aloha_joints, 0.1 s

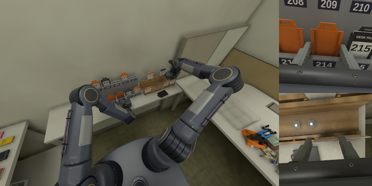R joints 60 37 44 79 -42 53 -12, 519 -510 99, 30 0 -95, 1 -100 0, 57. L joints -27 75 14 107 36 -90 149, 529 -65 56, 98 1 -18, 1 -100 0, 60. Torso joints 496. Base. Camera 43 -32 684, 58 -24 -78, -39 -92 0
[-0.465, 1.307, 0.248, 1.865, 0.621, -1.565, 2.607, 0.54, 1.053, 0.643, 0.759, 1.372, -0.739, 0.920, -0.209, 0.52, 0.496, 0.000, 0.000, 0.000]

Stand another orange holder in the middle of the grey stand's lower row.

[-0.466, 1.308, 0.249, 1.863, 0.623, -1.564, 2.604, 0.68, 1.057, 0.648, 0.767, 1.369, -0.745, 0.924, -0.207, 0.45, 0.496, 0.000, 0.000, 0.000]
